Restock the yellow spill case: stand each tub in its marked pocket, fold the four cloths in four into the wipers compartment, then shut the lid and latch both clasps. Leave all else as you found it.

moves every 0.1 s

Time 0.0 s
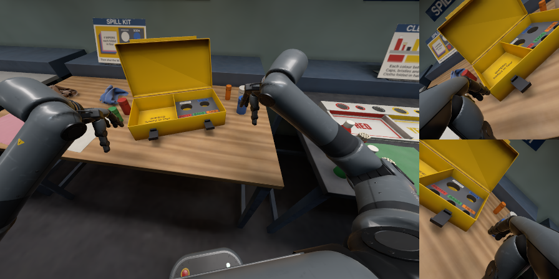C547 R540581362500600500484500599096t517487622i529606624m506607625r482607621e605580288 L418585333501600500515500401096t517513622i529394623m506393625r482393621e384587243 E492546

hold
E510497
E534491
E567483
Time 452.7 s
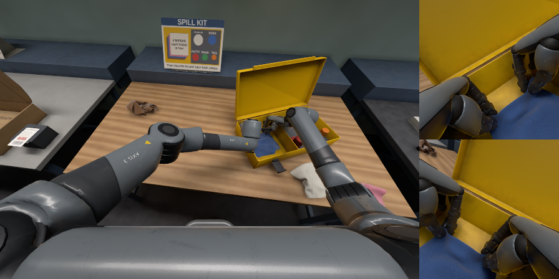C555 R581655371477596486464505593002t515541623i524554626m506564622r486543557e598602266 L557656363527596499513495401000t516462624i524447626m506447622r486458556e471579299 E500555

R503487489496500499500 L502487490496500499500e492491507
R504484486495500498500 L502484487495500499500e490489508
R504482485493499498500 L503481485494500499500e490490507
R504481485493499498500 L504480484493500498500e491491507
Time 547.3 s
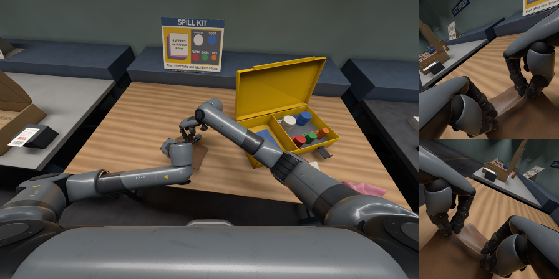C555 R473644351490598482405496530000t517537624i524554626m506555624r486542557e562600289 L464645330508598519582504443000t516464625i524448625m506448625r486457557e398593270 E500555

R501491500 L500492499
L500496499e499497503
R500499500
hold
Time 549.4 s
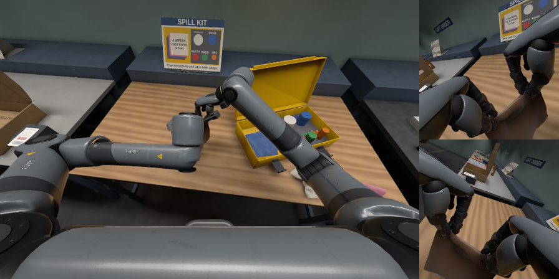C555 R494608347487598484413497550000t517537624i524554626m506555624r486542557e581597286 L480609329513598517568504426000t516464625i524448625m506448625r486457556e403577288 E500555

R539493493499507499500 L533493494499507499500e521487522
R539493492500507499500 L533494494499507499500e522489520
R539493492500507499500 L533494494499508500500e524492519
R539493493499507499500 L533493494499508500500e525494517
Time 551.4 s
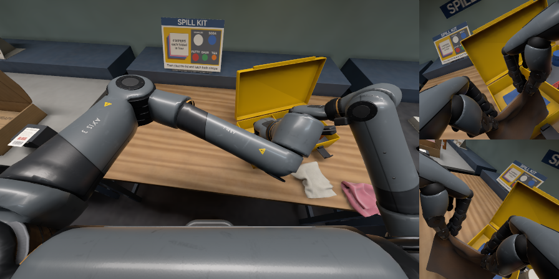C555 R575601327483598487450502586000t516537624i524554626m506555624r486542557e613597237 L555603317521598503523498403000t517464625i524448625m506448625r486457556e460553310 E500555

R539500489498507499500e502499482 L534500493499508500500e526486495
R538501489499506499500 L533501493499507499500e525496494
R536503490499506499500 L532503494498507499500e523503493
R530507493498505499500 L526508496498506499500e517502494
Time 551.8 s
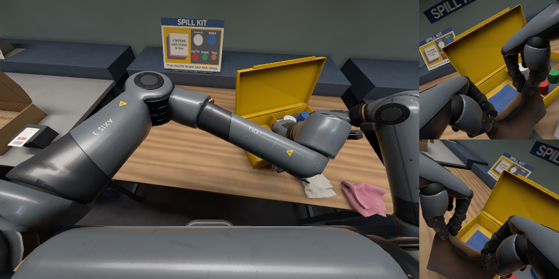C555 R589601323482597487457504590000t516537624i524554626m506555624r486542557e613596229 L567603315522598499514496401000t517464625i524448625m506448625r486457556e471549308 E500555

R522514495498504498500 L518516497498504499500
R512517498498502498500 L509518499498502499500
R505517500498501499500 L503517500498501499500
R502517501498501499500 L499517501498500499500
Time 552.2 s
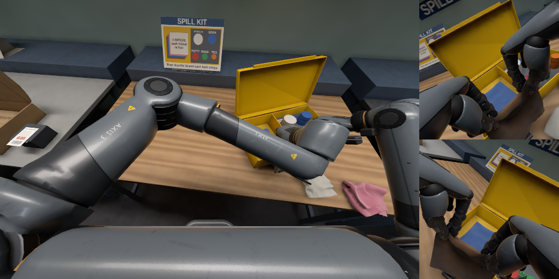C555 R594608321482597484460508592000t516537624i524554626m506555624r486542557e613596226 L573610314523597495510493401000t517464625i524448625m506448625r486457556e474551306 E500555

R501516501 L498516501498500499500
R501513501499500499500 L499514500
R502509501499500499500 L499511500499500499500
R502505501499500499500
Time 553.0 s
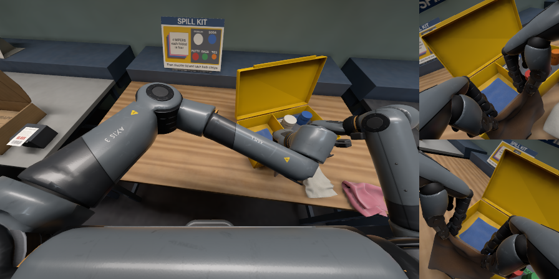C555 R594613321484597482461510591000t516537624i524554626m506555624r486542557e612597226 L573615315524597493510491401000t517464625i524448625m506448625r486457556e474554306 E500555

hold
hold
hold
hold
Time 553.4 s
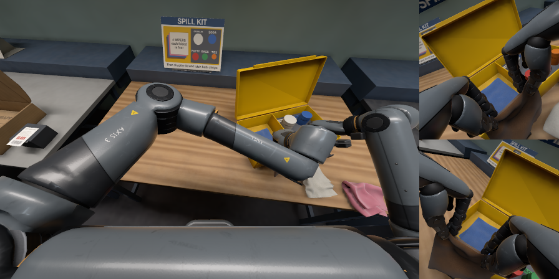C555 R594613321484597482461510591000t516537624i524554626m506555624r486542557e612597225 L573615315524597493510491401000t517464625i524448625m506448625r486457556e474555306 E500555

hold
hold
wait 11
R500501504499500499500 L498501503498500500500
R499502508498500499500 L497502507497501500500
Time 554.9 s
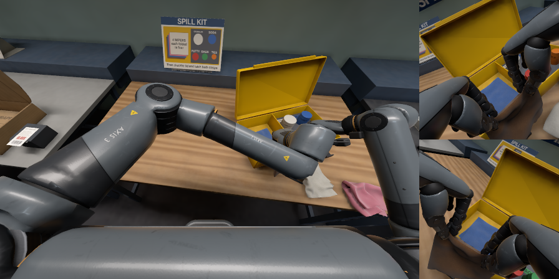C555 R594613322484597482460511591000t516537624i524554626m506555624r486542557e613597226 L572615315524597493510490401000t517464625i524448625m506449625r486457556e473555306 E500555

R499502511496501499500 L496503511496501499500
R498503514495501498500 L495504513495500499500
R497504515494501498500 L494504515494500498500
R497504515494500498500 L494505515494500498500
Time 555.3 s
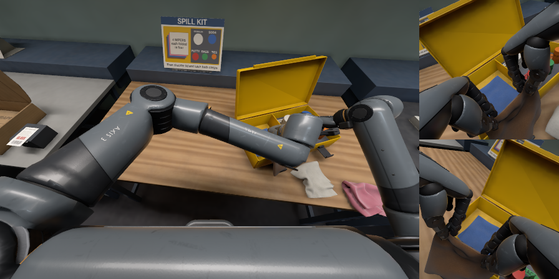C555 R592615328486595473462519590000t516537624i524553626m506555624r486542557e615595234 L571617321526595485509482402000t517464625i524448625m506449625r486457556e470556307 E500555

R497504516495500497500 L494506515494500498500
R497505516495501497500 L494506515494501499500
R497507515495501498500 L494508515495501499500
R497509515496500499500 L494510515496500499500
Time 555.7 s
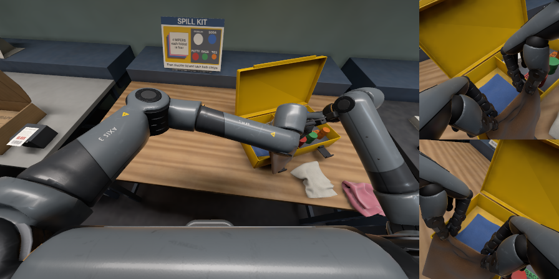C555 R591617333488594467462527589000t516537624i524553626m506555624r486542557e616593243 L569619326528593478508475404000t517464625i524448625m506449625r486457556e466559308 E500555

R498510514497500499500 L494511513496500499500
R498511513498500498500 L495511512497500499500e497501501
R498511512498500498500 L495511511498500499500e497501501
R498510511 L495512511498500500500e497506499
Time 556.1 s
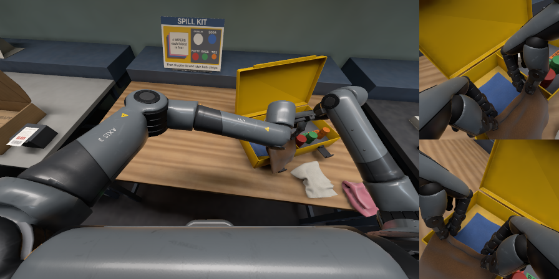C555 R589622339490592462462532587000t516537624i524553626m506555624r486542557e614592250 L567624332530592473507470405000t517464625i524448625m506449625r486457556e465560308 E500555

R499511510499501499500 L496512510498500500500e499506499
R499512510 L496512510
R499512509 L496513508499500500500
R499512509500500500500 L496513508
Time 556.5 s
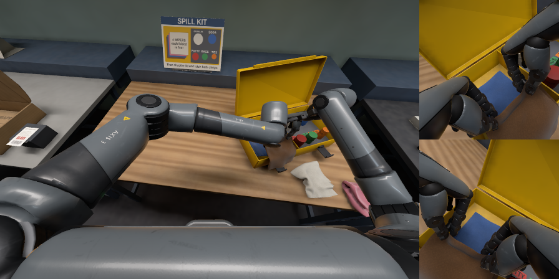C555 R588628343489592461463533587000t516537624i524553626m506555624r486542557e613593253 L566629336530591471508468406000t516464625i524448625m506449625r486457556e465562307 E500555

R500512508 L496513507
R500513506 L497513506501500500500
R500512506502500500500 L497513506
R500511506 L497513506501500501500
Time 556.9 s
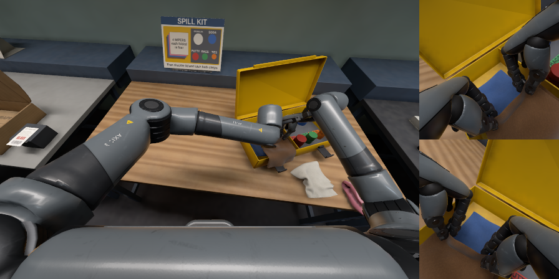C555 R587633346489592462463532587000t516537624i524553626m506555624r486542557e611595255 L566634339530591472508469405000t516464625i524448625m506449625r486457556e465565307 E500555

R500512505 L497513505
R500511505501500499500 L497512505502500500500
R500510505 L497511504
R500508504501500500500 L497509504
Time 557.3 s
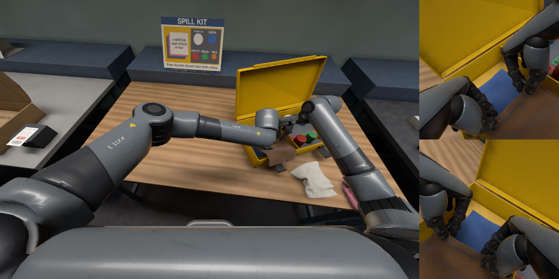C555 R587637347489592463463531587000t516537624i524553626m506555624r486542557e609596256 L565639340530592474507470405000t516464625i524448625m506449625r486457556e466567306 E500555

hold
R502501501
hold
hold
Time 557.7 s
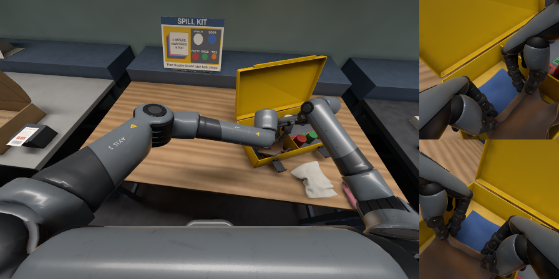C555 R586638348489592463463530588000t516537624i524553626m506555624r486542557e609596256 L565640341530592474508470405000t516464625i524448625m506449625r486457556e466568306 E500555

L498501500
hold
hold
R501503503501500500500 L498503503501500501500
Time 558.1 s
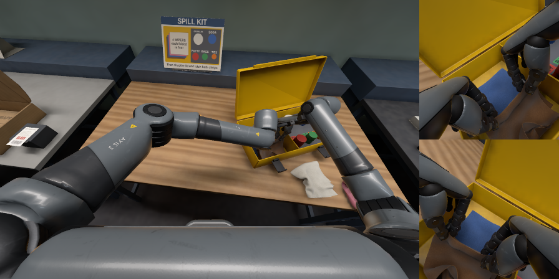C555 R586638348489592463463530588000t516537624i524553626m506555624r486542557e609596256 L565640341530592474508471405000t516464625i524448625m506449625r486457556e466568306 E500555

R500506506502500500500 L497506507
R499508509502501500500 L496509510502501501500
R499509511503501500500 L495510511503501501500
R498510511503500500500 L494511511503500501500
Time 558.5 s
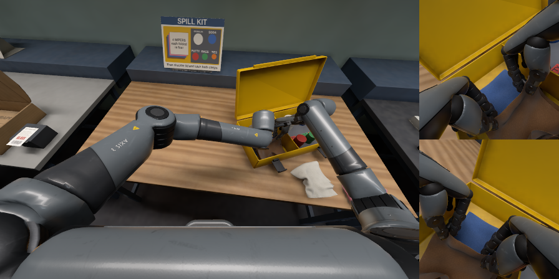C555 R585642351488593466463528589000t516537624i524553626m506555624r486542557e607597258 L564643345528593476507473404000t516464625i524448625m506449625r486457556e467569305 E500555

R498510511503500500500 L495511511503500501500
R499510512504501501500 L495511512503501501500
R499509512504501501500 L495510512504501501500e503501499
R498509512504500501500 L495510513504500501500
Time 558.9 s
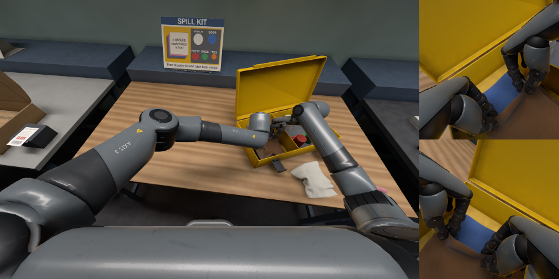C555 R584646356486594470463523590000t516537624i524553626m506555624r486542557e605599260 L562648350527594480506478403000t517464625i524448625m506449625r486457556e468571304 E500555

R498508512505500501500 L494509513504500502500
R498508512505500501500 L494509513505500502500
R498507513505500501500 L494508513506500502500
R498506514506500501500 L494507513505499502500
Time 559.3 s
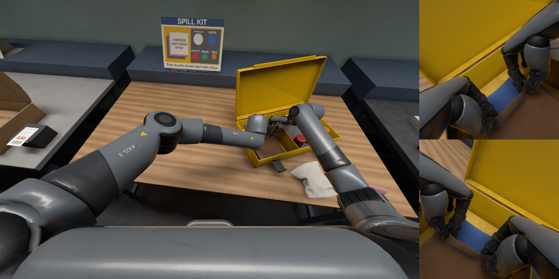C555 R582650363484596477462515591000t516537624i524554626m506555624r486542557e602600262 L560651356524596488507486401000t517464625i524448625m506449625r486457556e470572303 E500555

R498506514506501501500 L495506514505499501500
R498505513506501501500 L495505513506500501500
R498504512506500501500 L494504513506500502500
R498503511505500501500 L494504512505500502500
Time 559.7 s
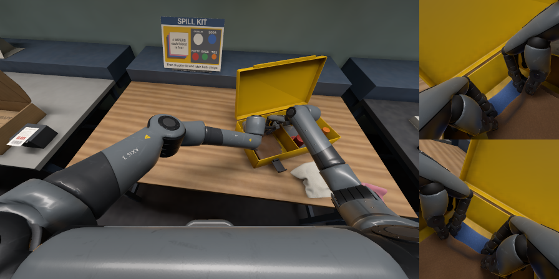C555 R580652368482597485462507592000t516537624i524554626m506555624r486542557e600601264 L558653362522597495508493401000t517464625i524448625m506449625r486457556e472574301 E500555

R499502511505500500500m500493497 L495503511505500502500
R499502510505500500500 L496503510504500501500
R500502508504500501500 L496502508504500501500
L496502505
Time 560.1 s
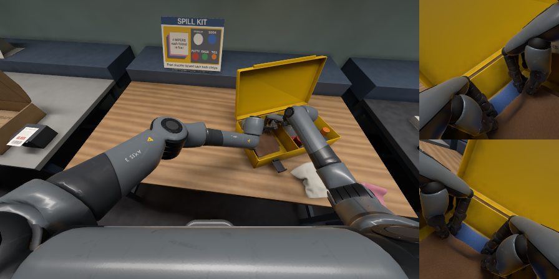C555 R579653372480598490462502593000t516537624i524554626m506555624r486542557e598602266 L557654365521598500507498400000t517464625i524448625m506449625r486457556e473575300 E500555

hold
hold
hold
R502499500t502517494i499489496m500495497 L499499500t502480493i499511496m500506496r500500501
R502498500t501506497i500498499m500501499r500499504 Lt501491496i500501499m500498498r500501505
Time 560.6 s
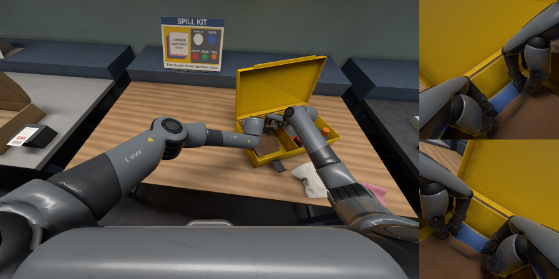C555 R579653372480598491462501593000t516537624i524554626m506555624r486542557e598602266 L557654366521598501507499400000t517464625i524448625m506449625r486457556e474575300 E500555

Rt501494499i501508499m500509500r500500507 L498498500t500504499i501490500m500488500r500502508
R502498500t500489500i501512499m500511501r500498509 L498498499t500509499i501486499m500486500r500500507
R501498499t500488501i501514499m500509501 L500497499t500511500i502484499m500488501r500501505
R499498499t500494500i501507499m500504500 L501496499t500507500i501492499m500495500r500501503
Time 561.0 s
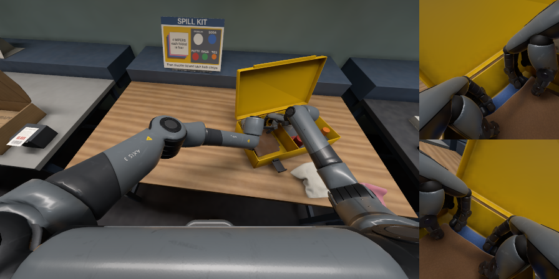C555 R580652372480598491463501593023t517527624i525567625m506566625r487540566e598602265 L557653365521598501508499400022t517472624i525433625m506434624r487459565e473574301 E500555

R499499499t500498500i500502500 L500493499t500502500i500498500m500499500r500501502e498493504
R500498499 L500490498
R500496499 L501487497
R500494499 L501487496
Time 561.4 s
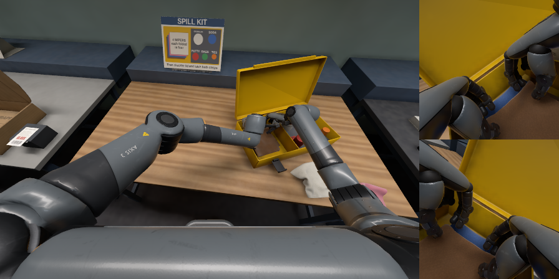C555 R580651371480598491463501593024t517527624i525567625m506567624r487540566e599602265 L557650364521598501508499400023t517473624i525433625m506433624r487460567e471571302 E500555

R501492498 L501487497
R501491497 L501486497
R500490497 L501482496
R500491498 L502479494
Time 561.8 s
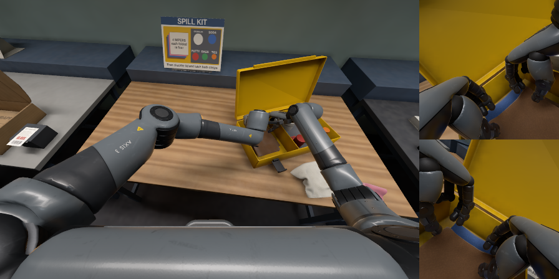C555 R580647370480598491463501593024t517527624i525567625m506567624r487540566e600601264 L558642362521598501508499400023t517473624i525433625m506434624r487460567e469568304 E500555

R500490498 L502473492e493484507
R501490497 L501466491e492478509
R501490497 L497463490501502501500
R501488497 L490464489501504501500
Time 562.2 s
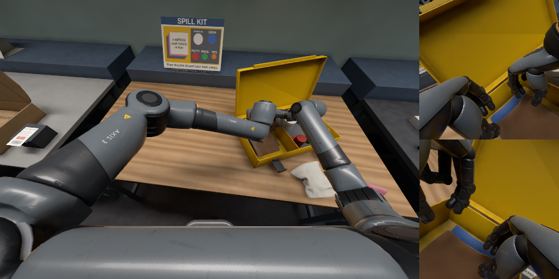C555 R580643369480598491463501593024t517527624i525567625m506567624r487540566e601601263 L557628359520598502506501400023t517473624i525433625m506434624r487460567e464560308 E500555

R501485496 L479469490502506501500
R500482495 L470476492504507502500
R500478494 L465483493505509502500e458483505
R502475493 L462488493505510503500e457485502
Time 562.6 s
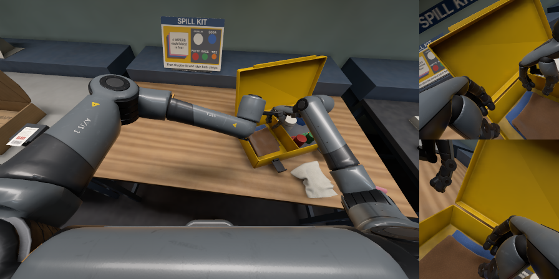C555 R581634367481598491463501593024t517527624i525567625m506567624r487540566e604599261 L544618355518598506494507400023t517473624i525433625m506434624r487460567e449553311 E500555

R504474491501501499500 L460491494504510503500e457488499
R505474489 L460492494504510503500e457488496
R507475487502501498500 L460492494505510503500e456486492
R509477484503501498500 L460491494505509502500
